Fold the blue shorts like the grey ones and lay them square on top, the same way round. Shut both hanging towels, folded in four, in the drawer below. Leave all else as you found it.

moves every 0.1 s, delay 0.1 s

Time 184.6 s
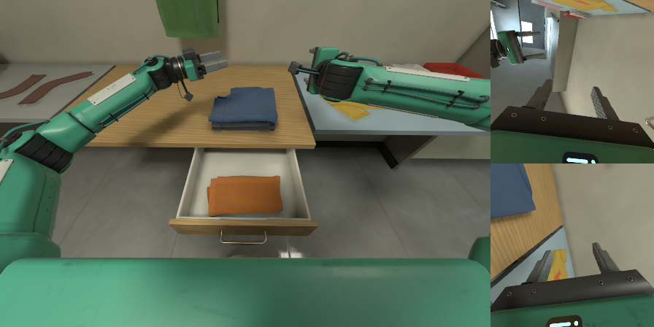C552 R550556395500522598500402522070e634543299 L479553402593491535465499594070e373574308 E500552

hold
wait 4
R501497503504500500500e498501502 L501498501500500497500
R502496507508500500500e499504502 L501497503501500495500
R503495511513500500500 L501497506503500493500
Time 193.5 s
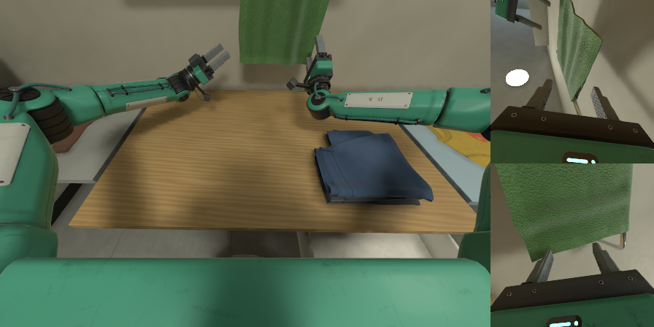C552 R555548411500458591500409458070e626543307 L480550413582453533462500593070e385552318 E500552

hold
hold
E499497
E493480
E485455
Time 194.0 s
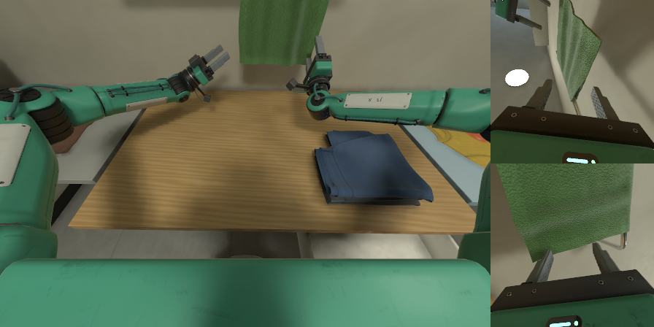C551 R554549411499458591500409458070e625544307 L478551412582453534462500592070e385553317 E500550

E478436
E479436
E485457
hold
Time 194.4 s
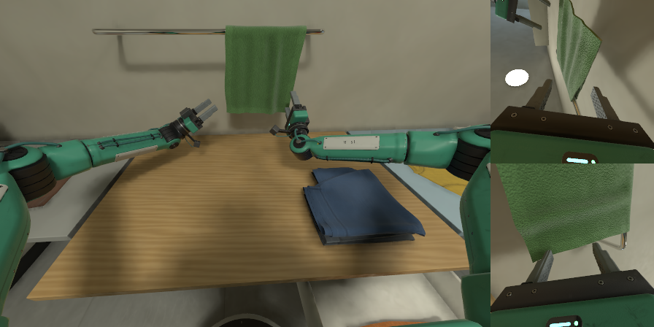C536 R538555413491458590504409458070e618550315 L463557407579453541454500589070e378559305 E495536

hold
hold
hold
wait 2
R500503500501500500500 L503504502
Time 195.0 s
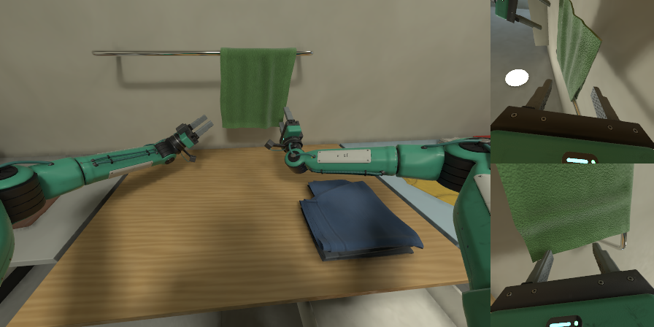C535 R536555413490458590504409458070e617550316 L461558407578453541453500588070e377559303 E494534

R500508501503500500500 L505509506501501499500
R500514503504500501500 L508514510501501498500
R500517503505500501500 L511518513501501498500
R500518503505500500500 L512520514501501498500
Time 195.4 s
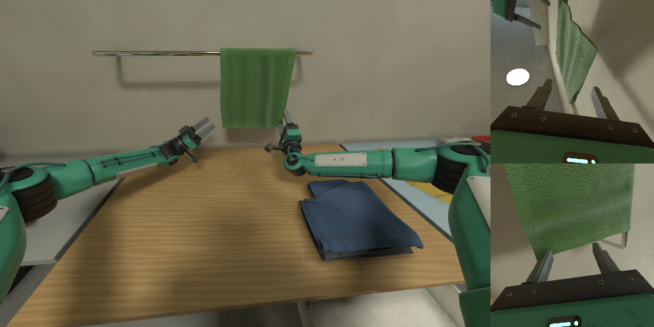C535 R536560414491454588505411454070e615555318 L463563410578452540454500589070e384565308 E494534

R500518503505500500500e489512508 L512520513501501498500
R499514502504500501500 L509515510501501498500
R499510501503500501500 L506510507
L503505503500500499500
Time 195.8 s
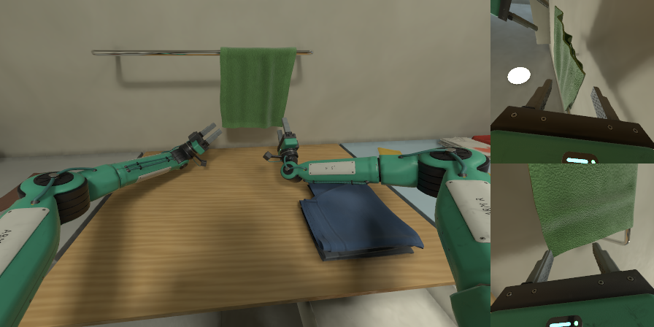C535 R536567416491448585506415448070e612559320 L468570416577449538456500590070e393571312 E494534

R500500499
hold
hold
hold
hold
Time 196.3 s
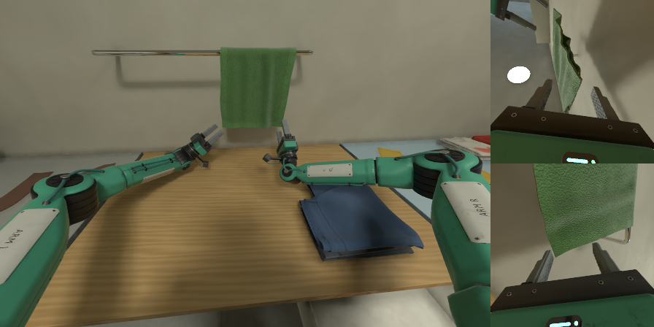C535 R536568416491447584506415447070e611560321 L469571417577448538456500590070e394572312 E494534

R500501503502500500500 L503497501e509498504
R499504508504500500500 L506495503
R498505513505500500500 L510493506
R498504516506500501500 L512493508
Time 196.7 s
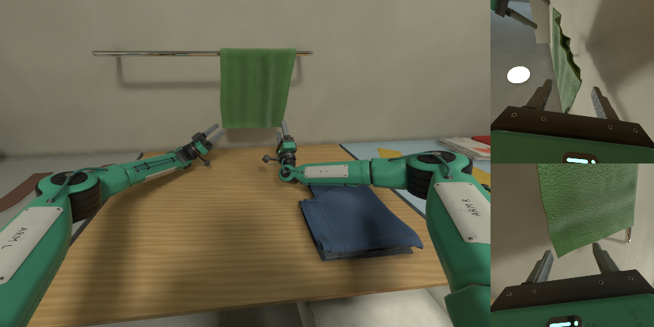C535 R536570420491443582506418443070e608563323 L471570419577449538456500590070e397571314 E494534

R498501517505500501500 L512493507
R498497517503500500500 L511493505
R498491516 L509493504
R498488516e486496507 L509494504
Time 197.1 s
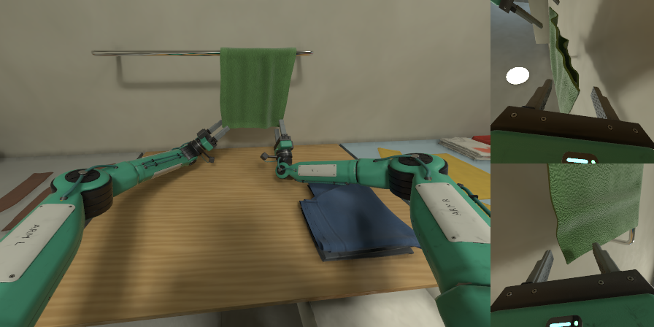C535 R535569427491439578507421439070e602565326 L476568422577449538456500590070e403571316 E494534

R499487513 L506495503
R499489508 L504496501
R499493503
hold
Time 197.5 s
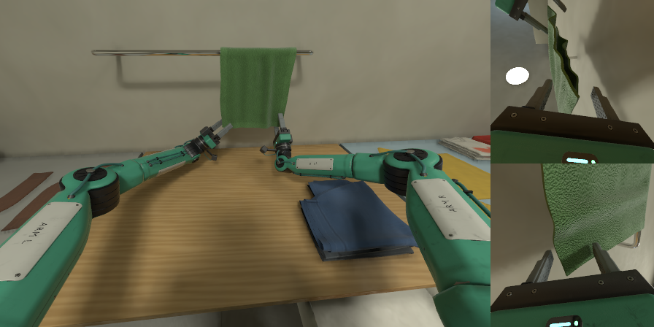C535 R534565432492439579507421439070e599563327 L478566423577449538456500590070e405571317 E494534

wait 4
R499499499 L499499498
hold
hold
hold
R500499499501500500495 L500499498500500500495
hold
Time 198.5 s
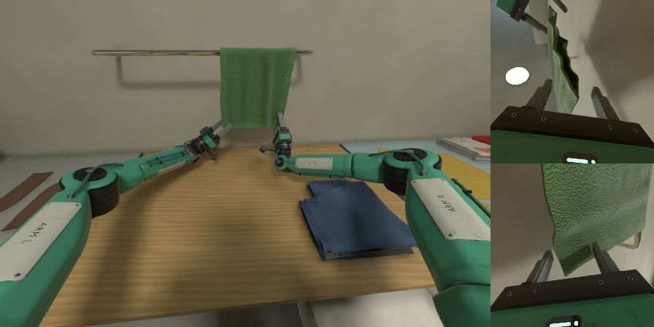C535 R534565432492438578507421439067e599563327 L478566423577449538456500590064e405571317 E494534

R499499498500500500495 L499498499500500500495
hold
R500498499500500500495 L500499498501500500495
hold
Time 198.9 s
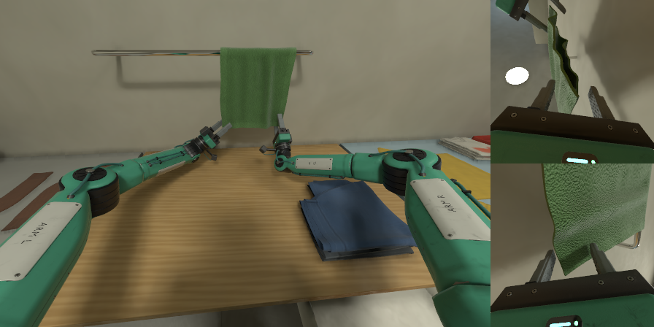C535 R534565432492438578507421439057e599563327 L478566423577448538456500590054e405571317 E494534

R500499499500500500495 L500499498500500500495
hold
R500499498500500500495 L499498498500500500495
hold
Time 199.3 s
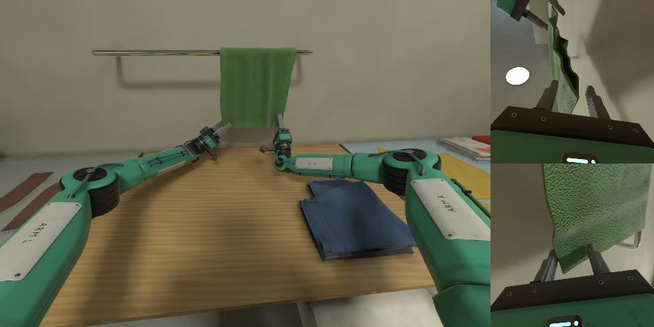C535 R534565432492439578507421439047e599563327 L478566423577449538456500590044e405571317 E494534

R499498499500500500495 L500499499500500500495
R499498499
R500498499500500500495 L500499498500500500495
R500499499
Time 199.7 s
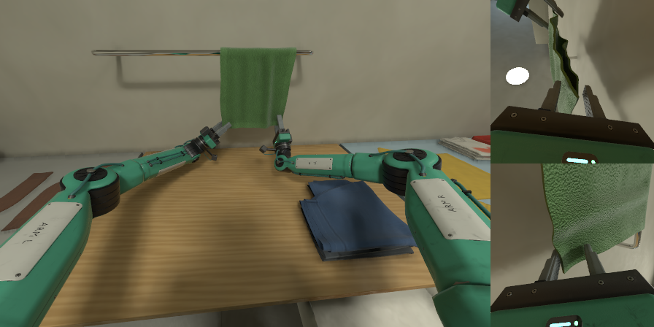C535 R534565432492439579507421439037e599563327 L478566423577449538456500590034e405571317 E494534

R499499499501500500495 L499498498500500500495
hold
R500499498500500500495 L499499499500500500495
hold
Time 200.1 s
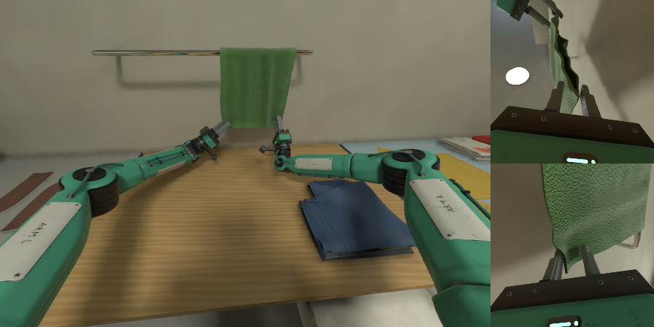C535 R534565432492438578507421439027e599563327 L478566423577449538456500590024e405571317 E494534

R500498499500500500495 L500499498500500500495
hold
R499498499500500500495 L500499498500500500495
hold
